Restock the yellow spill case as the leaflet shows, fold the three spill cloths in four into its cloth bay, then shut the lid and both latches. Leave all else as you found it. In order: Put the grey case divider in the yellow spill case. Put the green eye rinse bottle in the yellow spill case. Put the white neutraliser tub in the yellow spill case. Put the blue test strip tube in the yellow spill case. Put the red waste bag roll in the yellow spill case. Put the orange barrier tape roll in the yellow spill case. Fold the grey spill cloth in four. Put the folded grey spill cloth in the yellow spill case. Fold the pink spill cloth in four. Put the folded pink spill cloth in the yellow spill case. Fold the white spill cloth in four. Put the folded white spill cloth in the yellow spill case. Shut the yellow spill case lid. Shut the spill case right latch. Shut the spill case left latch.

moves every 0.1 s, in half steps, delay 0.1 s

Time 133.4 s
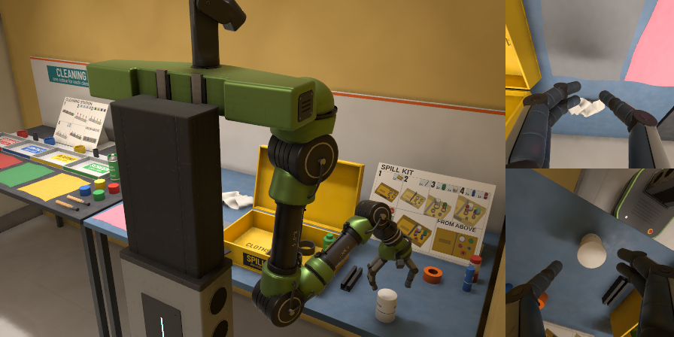C522 R599697514500600500400500502079t500451645i512548646m488547646e515677472 L443672655510598515416500555026t500522646i512479647m488479647e441673572

R498532503
R497542505
R498544503
R496544502
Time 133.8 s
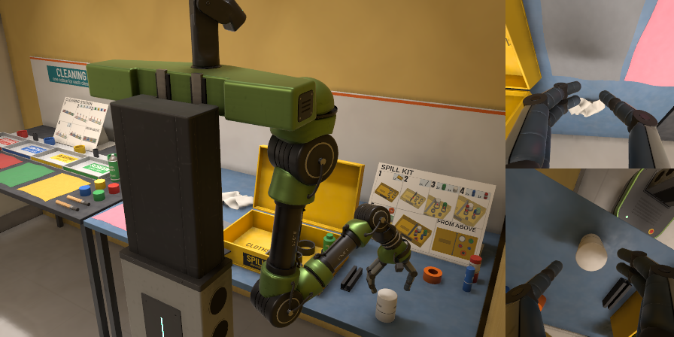C522 R598702515500600500400500502079t500451645i512548646m488547646e513677471 L443672655510598515416500555026t500522646i512479647m488479647e441673572

R497540501
R498536499
R499530497
R499524497
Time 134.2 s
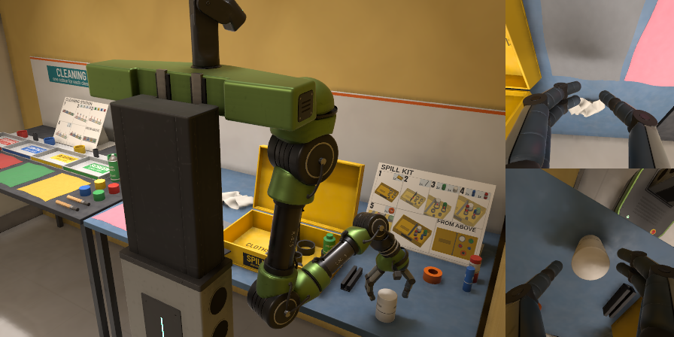C522 R598708515500600500400500502079t500451645i512548646m488547646e511676469 L443672655510598515416500555026t500522646i512479647m488479647e441673572

R499516497
hold
hold
hold
